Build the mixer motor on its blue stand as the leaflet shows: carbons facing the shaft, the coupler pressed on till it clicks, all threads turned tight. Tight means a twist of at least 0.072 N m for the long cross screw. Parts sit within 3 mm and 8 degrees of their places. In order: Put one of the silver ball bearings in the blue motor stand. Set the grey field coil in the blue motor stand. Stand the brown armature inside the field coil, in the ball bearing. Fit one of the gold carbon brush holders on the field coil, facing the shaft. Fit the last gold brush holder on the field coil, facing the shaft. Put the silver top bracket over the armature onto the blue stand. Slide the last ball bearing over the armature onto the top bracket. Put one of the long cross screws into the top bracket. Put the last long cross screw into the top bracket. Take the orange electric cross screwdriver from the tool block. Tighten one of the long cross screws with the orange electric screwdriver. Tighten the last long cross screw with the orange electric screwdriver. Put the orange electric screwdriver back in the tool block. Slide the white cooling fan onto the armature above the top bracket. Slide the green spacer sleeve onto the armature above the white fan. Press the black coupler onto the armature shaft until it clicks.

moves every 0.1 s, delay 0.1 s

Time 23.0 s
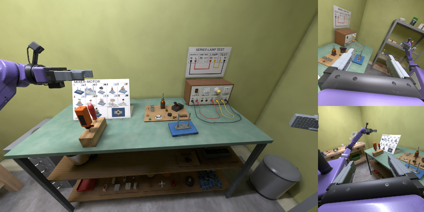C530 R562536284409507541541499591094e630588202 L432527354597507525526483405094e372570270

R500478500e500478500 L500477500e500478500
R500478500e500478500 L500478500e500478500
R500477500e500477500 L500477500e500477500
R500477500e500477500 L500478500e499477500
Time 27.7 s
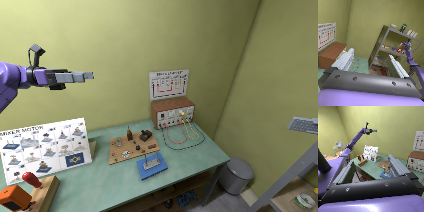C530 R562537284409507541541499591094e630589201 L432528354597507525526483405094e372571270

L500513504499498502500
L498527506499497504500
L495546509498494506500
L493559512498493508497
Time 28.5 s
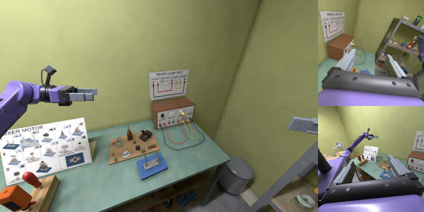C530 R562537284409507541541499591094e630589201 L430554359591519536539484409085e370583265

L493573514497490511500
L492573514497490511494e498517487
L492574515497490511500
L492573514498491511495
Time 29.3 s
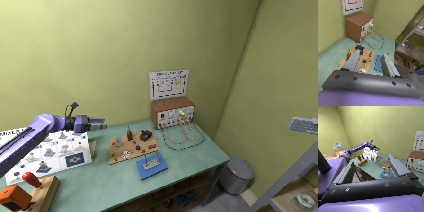C530 R562537284409507541541499591094e630589201 L425601369575541551560490420062e369592259

L491572514497490511500
L491572513497490511494
L491571513497491511500
L492569513498491510488
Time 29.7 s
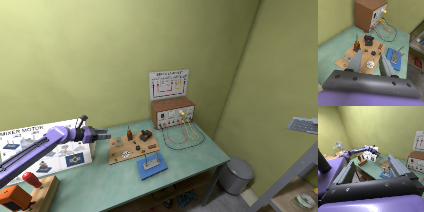C530 R562537284409507541541499591094e630589201 L422625373564551557569495427050e369590260

L494559510499493508500
L495546507499495505500
L497528503
L498514501
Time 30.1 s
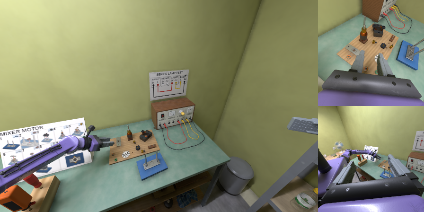C530 R562537284409507541541499591094e630589201 L420643376556557560574500432038e370586265

hold
hold
hold
L501513500
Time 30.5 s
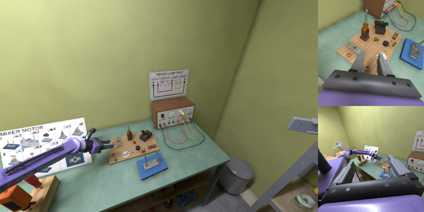C530 R562537284409507541541499591094e630589201 L420645376555557561574500433038e370586266

L501528500
L500542500
L498549501
L498547501
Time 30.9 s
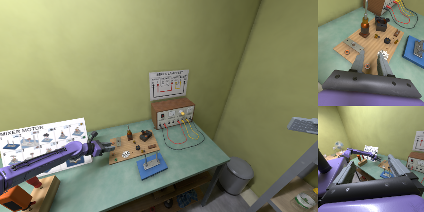C530 R562537284409507541541499591094e630589201 L420655376556557560574499433038e372583272

L499540500
L500526500
hold
hold
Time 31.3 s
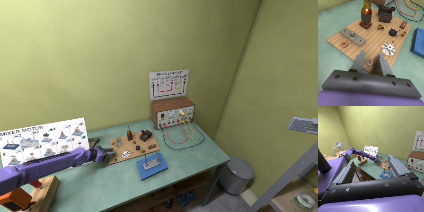C530 R562537284409507541541499591094e630589201 L420666376555557560574500433038e374584278

L500501500
hold
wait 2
L500501500
L500503499
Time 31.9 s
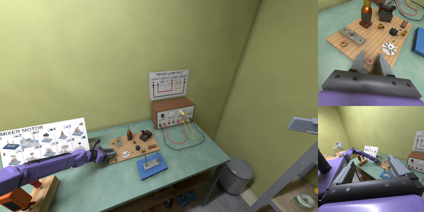C530 R562537284409507541541499591094e630589201 L420666376555557561574500433038e374584278

L499504499
L499505500
L499506500
L500507500
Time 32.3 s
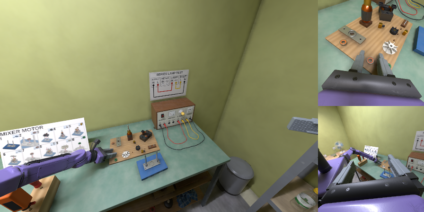C530 R562537284409507541541499591094e630589201 L420668376555557561574500433038e375585278

hold
L500500500
hold
hold
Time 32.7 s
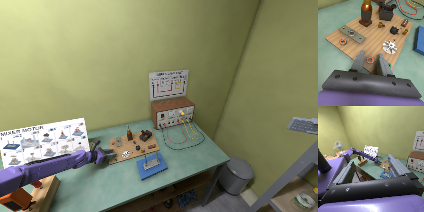C530 R562538284409507541541499591094e630589201 L420668376555557561574500433038e375585279

hold
hold
hold
L501498499
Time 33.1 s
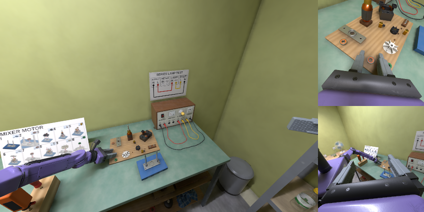C530 R562537284409507541541499591094e630589201 L420668376555557561574500433038e375585279

L500496499500500500462
hold
hold
L500499500
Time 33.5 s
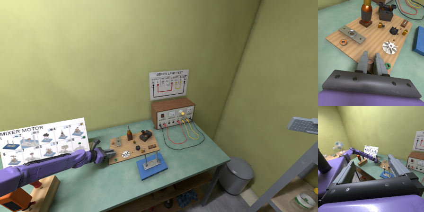C530 R562537284409507541541499591094e630589201 L420667376555557561574500433021e374584278

hold
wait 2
Le501496503
Re500499499 Le503492505
Re500498499 Le504489507
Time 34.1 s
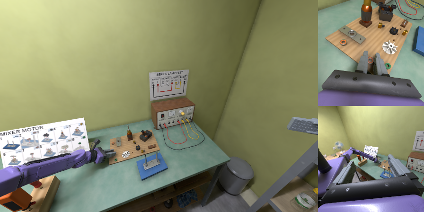C530 R562538284409507541541499591094e630589201 L420667376555557561574500433021e375584278

Le505489507
L500494500
Re500498500 L500483500e500484499
L502470499500499500500e497480491
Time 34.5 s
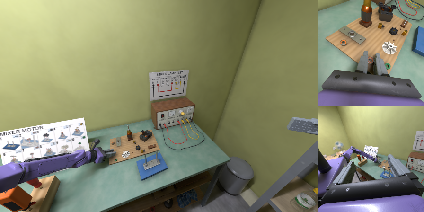C530 R562538284409507541541499591094e630588200 L420666376555557561574500433021e375580280

L505460498500498500500e495476486
L511456495500496500500
L525460488500491500500
L539468480500486500500
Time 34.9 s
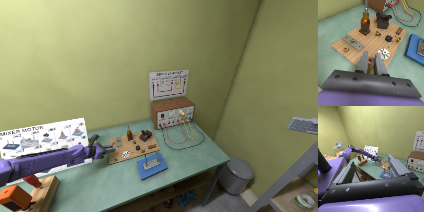C530 R562537284409507540541499591094e630588200 L423653375552557563577500436021e374572275

L550477474500482500500
L555482471500480500500
L557485470500479500500e498512500
L556485470500479500500e503512512
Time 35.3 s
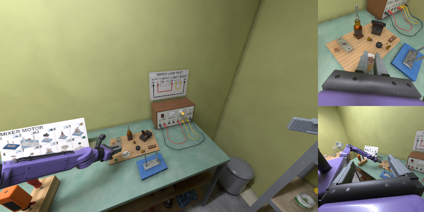C530 R562538284409507540541499591094e630588201 L440646367538557573588500453021e373571272

L554485470500479500500e516496531
L554484470500479500500e532478549
L557485470500479500500e550465564
L559485469500479499500e568461570
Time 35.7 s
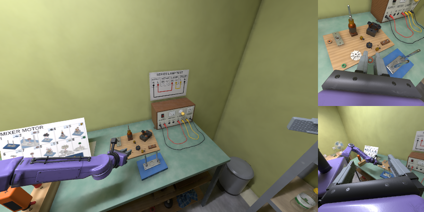C530 R562537284409507541541499591094e630588201 L457641357520557579597501475021e380566284

L560486468500479499500e582464568
L558486467500479499500
L557487467500479500500
L554487468500479500500
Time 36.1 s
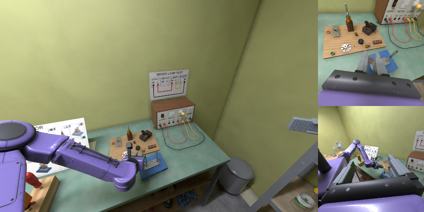C530 R562537284409507541541499591094e630588200 L475636348502557582600500498021e407555304

L546489472500482500500
L536491477500486500500
L522495486
L510497493
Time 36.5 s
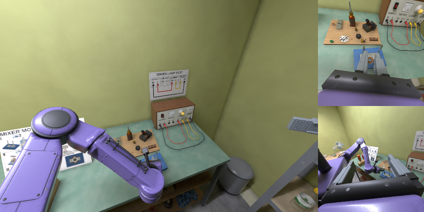C530 R562537284409507541541499591094e629588200 L488633340487557581599500515021e429552311

hold
hold
hold
hold
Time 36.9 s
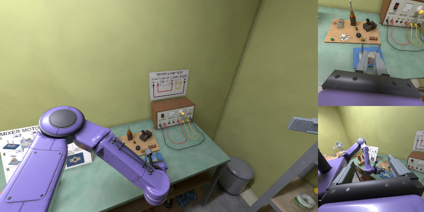C530 R562537284409507541541499591094e630588200 L489633339487557581599500516021e431552311

L500512506
L498525513
L496540523
L494547532
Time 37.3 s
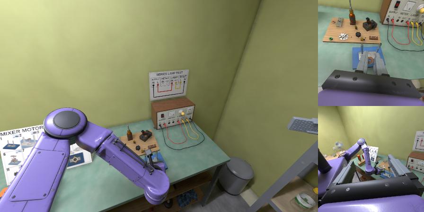C530 R562537284409507541541499591094e630588201 L489639343486557581599500516021e431556313

L493547538
L493544541
L494538533
L496533523
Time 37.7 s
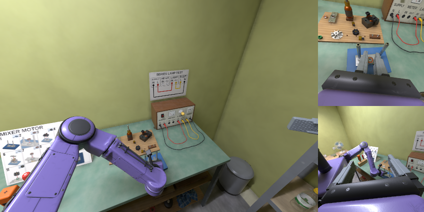C530 R562537284409507541541499591094e630588200 L487653355486557581599500517021e431567316

L497522512
L499512505500500500500
hold
hold
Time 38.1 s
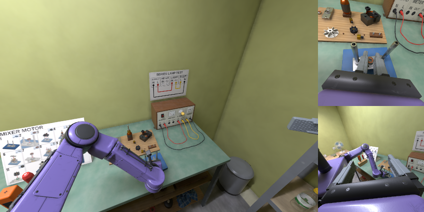C530 R562537284409507541541499591094e630588200 L486659358486557581599500516021e432571317

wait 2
L500502500
L500504500
L500506500
L500507500
